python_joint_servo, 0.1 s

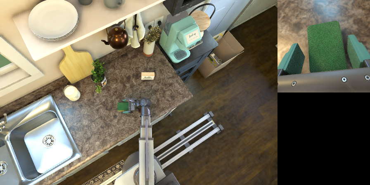R joints 33 62 50 55 -92 89, 556 -147 952, 42 71 -57, 86 -50 0, 83. Torso joints 586. Base. Camera 257 -9 2326, 23 -20 -95, -54 -84 4
arm.servo_j([0.573, 0.062, 0.050, 0.967, -1.607, 1.547])
arm.gripper.move(0.083)
torso.move(0.586)
base.move(0.000, 0.000, 0.000)

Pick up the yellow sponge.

arm.servo_j([0.538, 0.062, 0.050, 0.929, -1.580, 1.567])
torso.move(0.585)
